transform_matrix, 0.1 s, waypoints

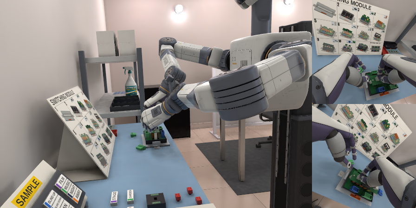R 469 -105 95, 0 0 -100, 100 0 0, 0, tips 14 41 124, 17 52 126, 6 43 69, -10 41 61, -21 40 55. L 487 -43 106, -1 -75 -67, -99 -7 9, 11, tips 14 -29 125, 15 -65 125, 7 -44 74, -10 -41 66, -21 -40 59. Base. Camera 560 860 351, -11 -98 -18, -99 12 -6
right matrix: 0.003 1.000 -0.002 0.469 1.000 -0.003 -0.004 -0.105 -0.004 -0.002 -1.000 0.095; gripper: 0.000; thumb: 0.014 0.041 0.124; index: 0.017 0.052 0.126; middle: 0.006 0.043 0.069; ring: -0.010 0.041 0.061; little: -0.021 0.040 0.055
left matrix: 0.118 -0.993 -0.008 0.487 -0.662 -0.073 -0.746 -0.043 0.740 0.093 -0.666 0.106; gripper: 0.011; thumb: 0.014 -0.029 0.125; index: 0.015 -0.065 0.125; middle: 0.007 -0.044 0.074; ring: -0.010 -0.041 0.066; little: -0.021 -0.040 0.059
base: 0.000 0.000 0.000

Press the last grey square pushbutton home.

right matrix: 0.004 1.000 -0.003 0.467 1.000 -0.004 -0.004 -0.106 -0.004 -0.003 -1.000 0.088; thumb: 0.015 0.047 0.122; index: 0.018 0.046 0.124; middle: 0.006 0.044 0.067; ring: -0.010 0.041 0.059
left matrix: 0.118 -0.993 -0.008 0.487 -0.662 -0.073 -0.746 -0.044 0.740 0.093 -0.666 0.106; gripper: 0.010; thumb: 0.015 -0.030 0.124; ring: -0.010 -0.041 0.065
